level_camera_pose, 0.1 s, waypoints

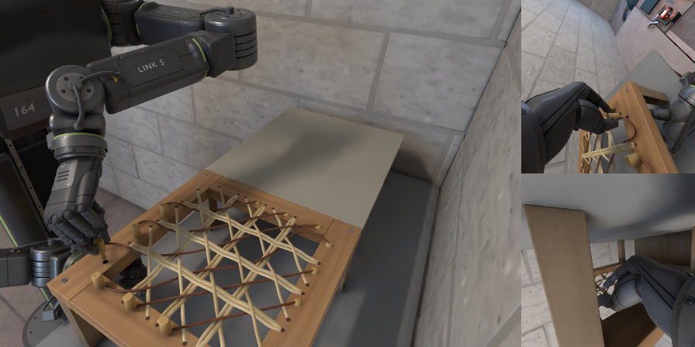R -182 425 293, 56 -51 -66, 83 40 39, 7, tips 12 26 105, 13 53 106, 5 36 62, -9 34 56, -18 33 50. L -215 332 308, 36 93 -9, 21 1 98, 2, tips 13 -30 105, 13 -51 105, 6 -38 53, -9 -35 47, -18 -35 43. Base. Camera 1261, 2 56 83, 100 -3 0
R455606323556449434583540539007t500500500i500500500m500500500r500500500l500500500 L446583327536593491521501598002t500500500i500500500m500500500r500500500l500500500 B500500500

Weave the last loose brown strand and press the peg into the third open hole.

R455606323556449434583540539006i500499500 L446584327540591489521502598000t501490497i502509497r501501500
